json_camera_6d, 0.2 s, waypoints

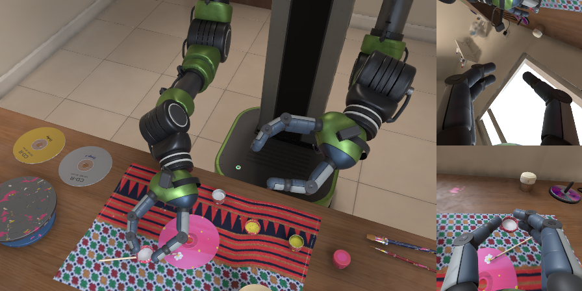R -125 180 689, -39 87 -29, -92 -37 12, 23, tips 0 -21 145, 12 15 146, -12 22 147. L 77 25 594, -95 30 -13, 32 93 -21, 45, tips 0 32 145, 12 -31 147, -12 -31 147. Camera 702, 1 -68 -73
{"right": {"position": [-0.125, 0.180, 0.689], "rotation": [0.007, -0.312, -0.950, -0.921, -0.371, 0.115], "gripper": 0.023, "thumb": [0.000, -0.021, 0.145], "index": [0.012, 0.015, 0.146], "middle": [-0.012, 0.022, 0.147]}, "left": {"position": [0.077, 0.025, 0.594], "rotation": [-0.056, 0.235, 0.970, 0.317, 0.926, -0.206], "gripper": 0.045, "thumb": [0.000, 0.032, 0.145], "index": [0.012, -0.031, 0.147], "middle": [-0.012, -0.031, 0.147]}}

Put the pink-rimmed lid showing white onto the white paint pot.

{"right": {"position": [-0.084, 0.118, 0.638], "rotation": [-0.486, -0.213, -0.848, -0.861, -0.051, 0.506], "gripper": 0.008, "thumb": [0.000, -0.016, 0.144], "index": [0.012, 0.015, 0.146], "middle": [-0.012, 0.015, 0.145]}, "left": {"position": [0.053, 0.042, 0.598], "rotation": [-0.055, 0.235, 0.970, 0.318, 0.925, -0.206], "gripper": 0.045, "thumb": [0.000, 0.032, 0.145], "index": [0.012, -0.031, 0.147], "middle": [-0.012, -0.031, 0.147]}}
